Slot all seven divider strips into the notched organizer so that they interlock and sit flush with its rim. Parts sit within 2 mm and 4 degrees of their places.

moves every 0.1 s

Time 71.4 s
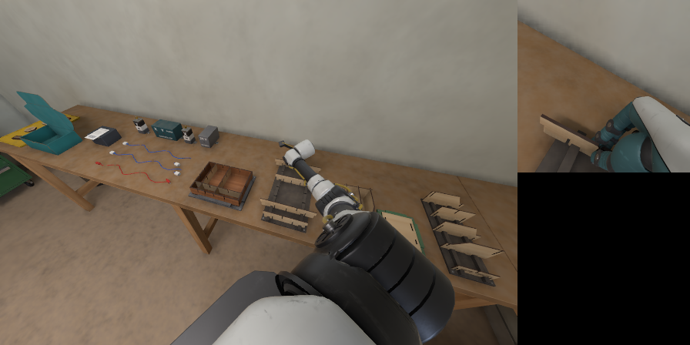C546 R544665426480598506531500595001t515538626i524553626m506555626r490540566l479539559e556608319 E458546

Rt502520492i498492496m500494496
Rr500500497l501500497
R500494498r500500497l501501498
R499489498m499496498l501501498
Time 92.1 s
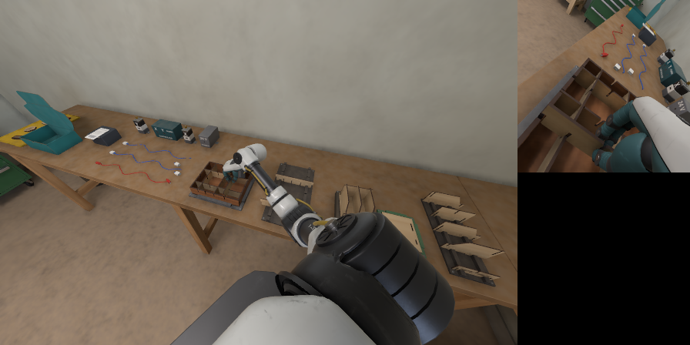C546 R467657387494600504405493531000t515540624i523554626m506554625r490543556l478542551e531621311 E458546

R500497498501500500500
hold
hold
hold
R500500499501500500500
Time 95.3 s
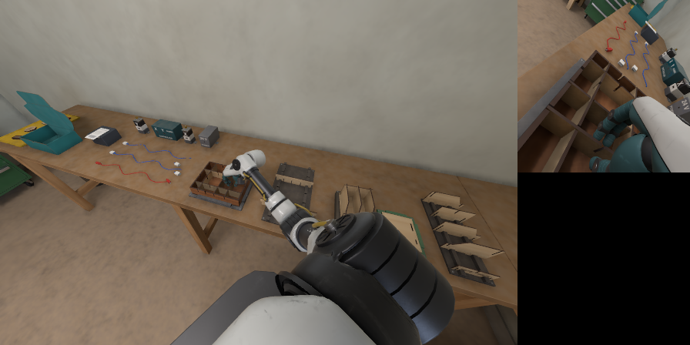C546 R467662387495600507405493531022t514529624i524566626m506566625r490540558l478540553e530623308 E458546

R501472498500499500500t501497500i500503499r500499504
R504473497500495500500t501499500r500500503l500500502
R509481494499491500500r500500502l500500502
R517490491499486500500r500500502
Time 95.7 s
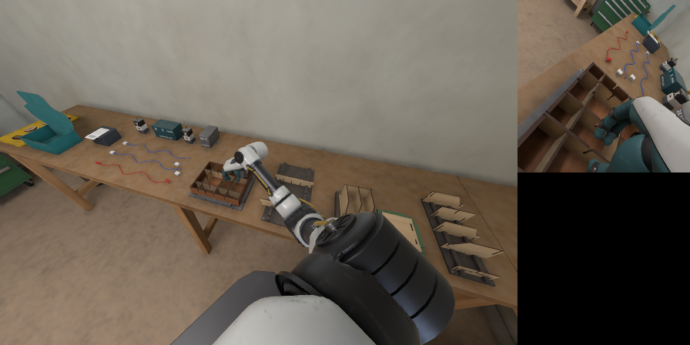C546 R469654386495600507403493525025t515527624i524567625m507567625r490540562l478539556e533621311 E458546

R524496488499482499500r500500502
R529498486499480499500r500500502l500500502
R530497484499480500500r500500502
R532498483499480500500
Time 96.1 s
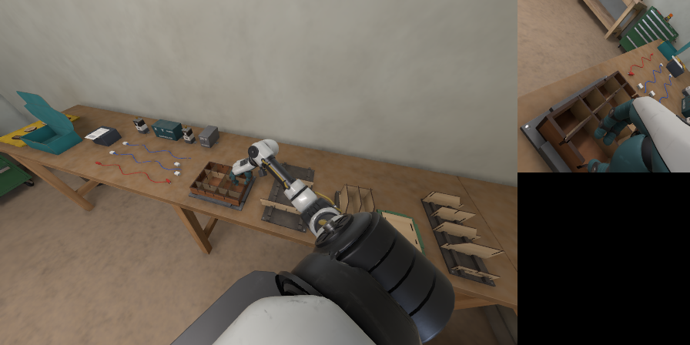C546 R481653380494600504400494496025t515527624i524567625m507567625r490540565l478539559e545616314 E458546

R532498483499480499500r500500501l501500501
R531498484499480499500
R530498485499480499500
R531498485500480499500
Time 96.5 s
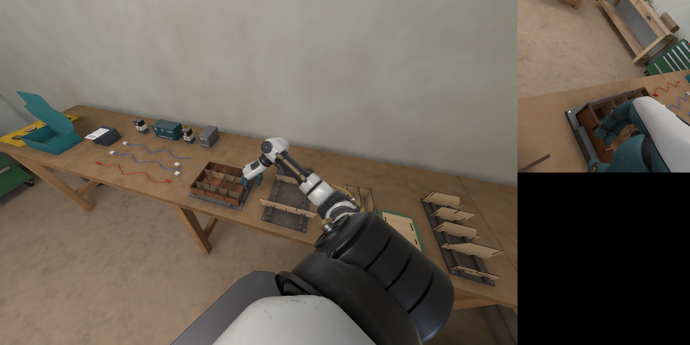C546 R492653375494600502404495472025t515527624i524567625m507567625r490540566l479539559e557610316 E458546

R532499484500480498500
R531499484499480498500
R531499484499480499500
R531498484500480499500
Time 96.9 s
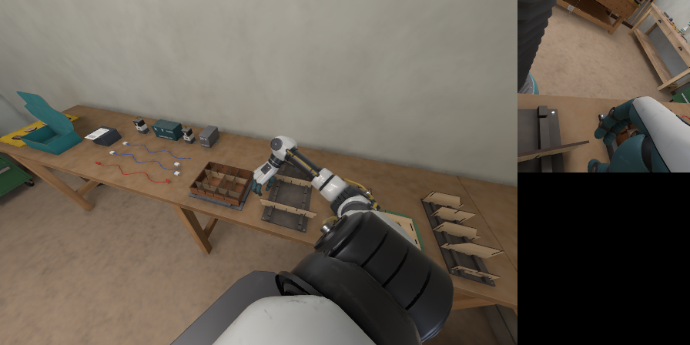C546 R506653368496600500418497443025t515527624i524567625m507567625r490540566l479539559e566605317 E458546

R531498484500480499500
R530498484500480498500
R530499484500480498500
R531499484500480498500
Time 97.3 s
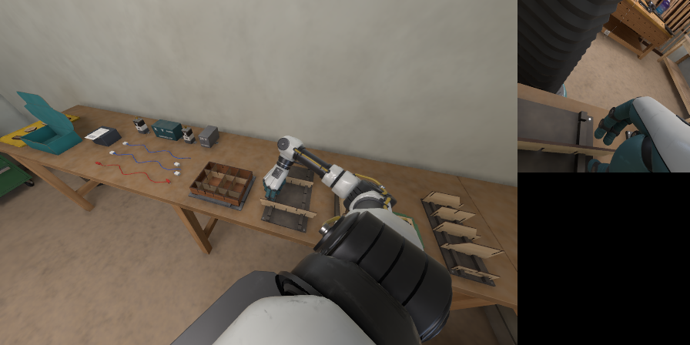C546 R518653362498600500437499423025t515527624i524567625m507567625r490540566l479539559e573599316 E458546

R531498484500480499500
R529498485500481499500
R526499486500481499500
R520501489500483499500
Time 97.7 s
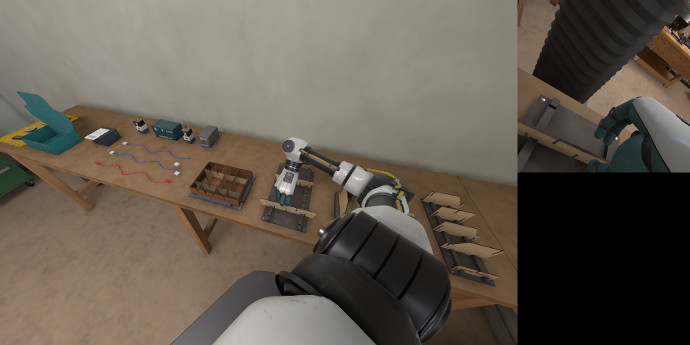C546 R530653356499600500460500408025t515527624i524567625m507567625r490540566l479539559e580592316 E458546

R514502492500487499500
R507506495500492499500
R502508498
R499507499
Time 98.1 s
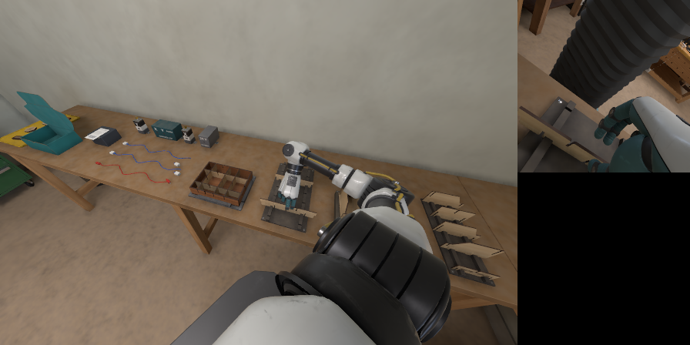C546 R533656355499600500469500405025t515527624i524567625m507567625r490540566l479539559e580593315 E458546

R499503500
hold
R499500499
hold
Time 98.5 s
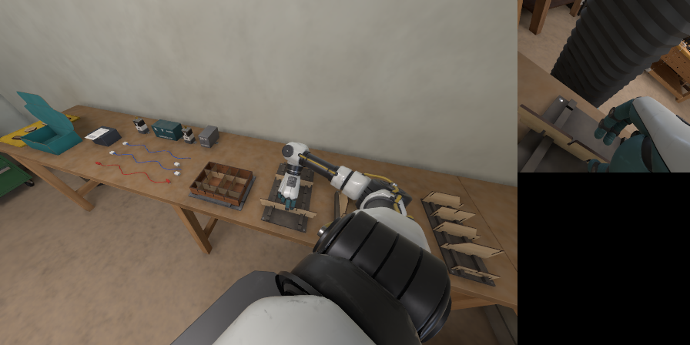C546 R533657355500600500469500405025t515527624i524567625m507567625r490540566l479539559e579595314 E458546

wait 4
R499498500
hold
R499499500
hold
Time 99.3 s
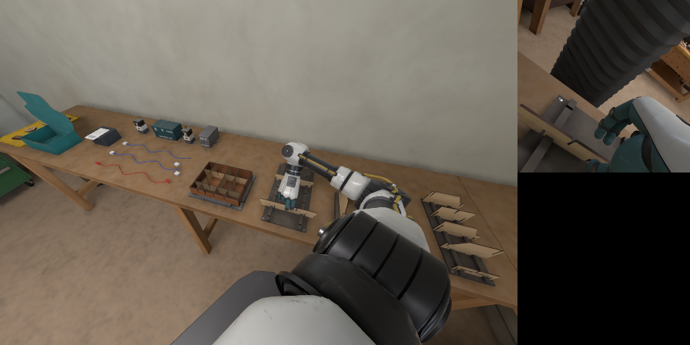C546 R533657355500600500469500405025t515527624i524567625m507567625r490540566l479539559e579595314 E458546

hold
R499498499
R499500499t500505500i500496500m500495500
R498504499500500499500
R498509499t500505500i500495500m500495500
R499510499t500505500i500495500m500495500
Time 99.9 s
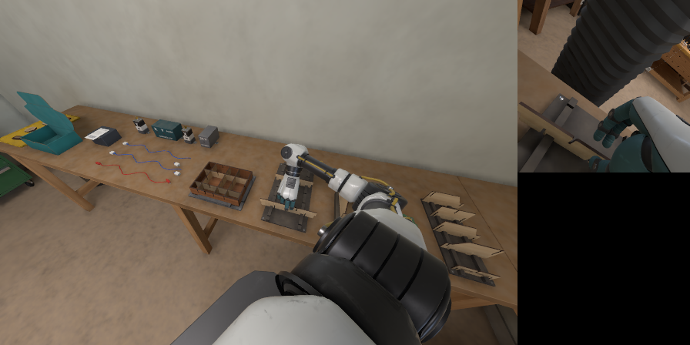C546 R532659355500600500469500405017t515531624i524563625m507563625r490540566l479539559e577598314 E458546

R499509499t500504500i500495500m500495500
R499505499t500504500i500495500m500495500
R499502499t500505500i500495500m500495500
Ri500495500m500495500
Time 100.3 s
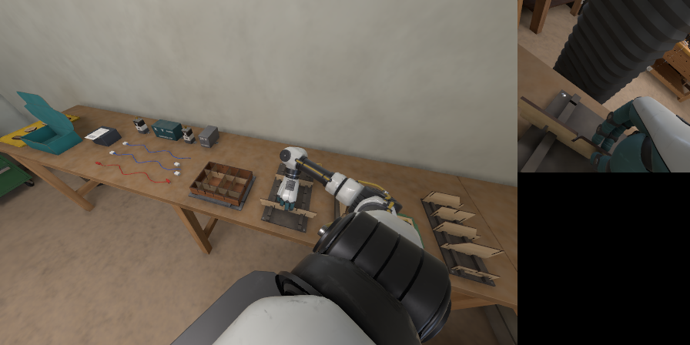C546 R532663355500600500469500405005t515536625i524557625m507556625r490540566l479539559e575601313 E458546

Rt500505500i500495500m500495500
Rt500501499i500498499m500499499
Rt500508497i499498499m499497498r500500499l500500499
Rt501514495i498496498m499495497r500500497l500500497
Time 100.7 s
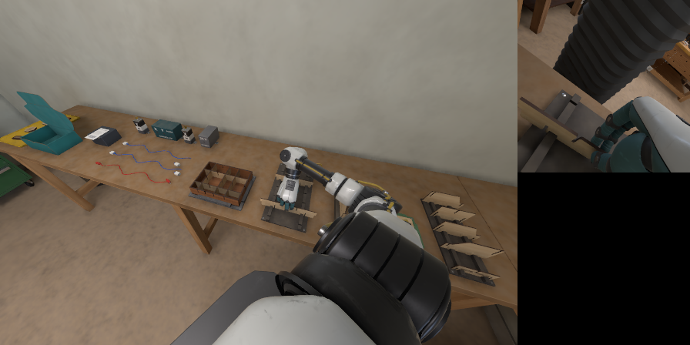C546 R533663355500600500469500405001t515538624i524554625m506554625r490540566l479539559e575601313 E458546

R499495499t502516494i498494497m499493496
R499488499i499493497r500500497l501500497
R500477500i499493497m500492496r500500497l501501498
R500467500l501501498
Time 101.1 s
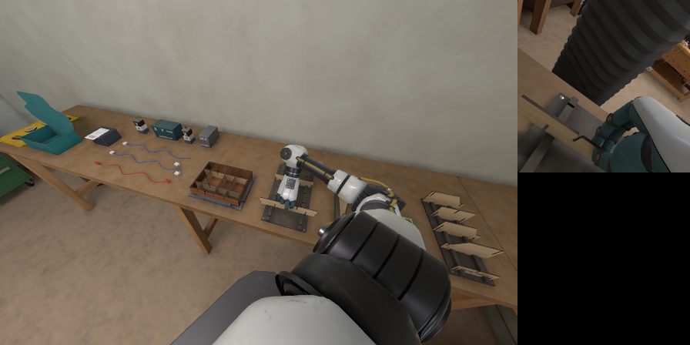C546 R532659355500600500469500405000t515540624i524554625m506554625r491540562l479539556e578597314 E458546

R499462500501501501500t501514495r500500497l500500498
R496464500500503501500
R490474503500508501500r500500497l500500498
R483484506500513500500
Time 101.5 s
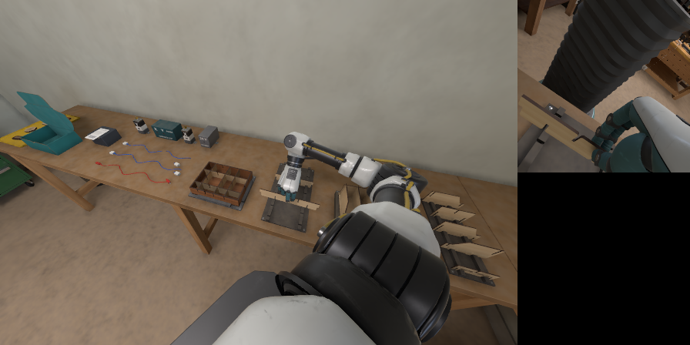C546 R531646356500600501464500407000t515540624i524554625m507554625r491540559l479540553e583583318 E458546

R475493510500518500500
R469497513499520501500r499501499l500501499
R465499515499521501500
R465499515500520500500
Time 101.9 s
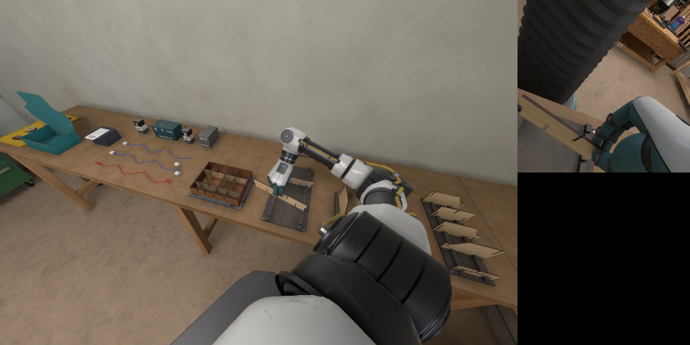C546 R520644361499600500441499419000t515540624i524554625m507554625r490540557l479541552e577591319 E458546

R465499514500520500500r500502499l500501499
R465499514501521500500
R464498515501521500500
R465498514500520500500
